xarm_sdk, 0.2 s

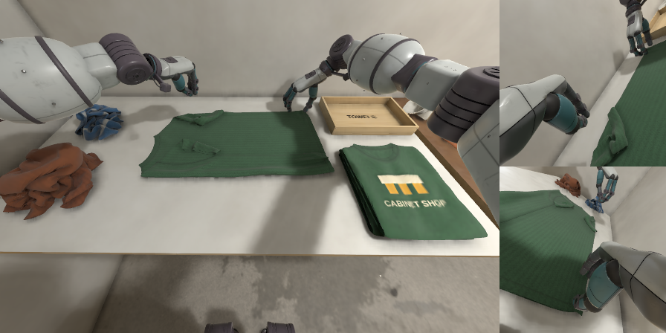R 931 -221 39, 1 4 -100, 3 100 4, 52, tips 21 22 153, 30 94 155, 6 95 155. L 868 223 154, 39 -2 -92, -79 50 -35, 0, tips 19 -51 152, 31 -64 155, 6 -64 154. Base. Head 0 52. Camera 236 0 494, 62 0 -79, 0 -100 0
right.set_servo_cartesian([931.3, -221.1, 39.1, 177.8, 0.8, 178.2])
right.set_gripper_position(374)
right.move_thumb(21.2, 21.7, 153.5)
right.move_index(29.6, 94.2, 155.1)
right.move_middle(5.6, 94.8, 154.6)
left.set_servo_cartesian([868.4, 223.4, 153.9, -159.3, 10.7, -118.5])
left.set_gripper_position(0)
left.move_thumb(19.1, -51.1, 152.0)
left.move_index(30.9, -63.9, 154.9)
left.move_middle(5.9, -63.9, 154.2)
base.move(0.0, 0.0, 0.0)
head.move(0.0, 52.0)

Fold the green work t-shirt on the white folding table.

right.set_servo_cartesian([932.6, -221.1, 24.7, 178.3, 0.2, 178.1])
right.move_thumb(21.4, 21.7, 153.5)
right.move_index(30.0, 94.5, 155.1)
right.move_middle(5.6, 95.2, 154.6)
left.set_servo_cartesian([868.1, 223.2, 154.2, -159.3, 10.7, -118.5])
left.move_thumb(21.1, -54.1, 152.0)
left.move_index(30.4, -63.4, 154.3)
left.move_middle(5.8, -63.3, 153.7)
base.move(-0.1, 0.0, 0.0)
